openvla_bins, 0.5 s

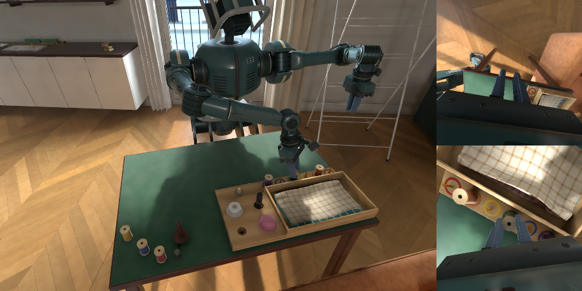R 276 95 877, 24 85 46, -58 51 -64, 25. L 529 -147 965, 4 80 60, 23 58 -78, 16. Base. Camera 666, -3 -80 -61

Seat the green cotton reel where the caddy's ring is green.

128 128 128 128 128 128 92 128 128 128 128 128 128 37 128 128 128
